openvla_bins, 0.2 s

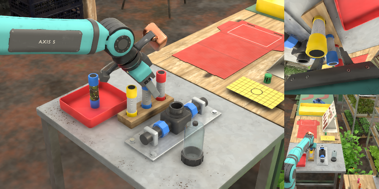R 22 -17 1251, 42 58 70, -52 -48 71, 50. Camera 762, 1 -83 -55

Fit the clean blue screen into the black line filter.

128 128 128 128 128 128 51
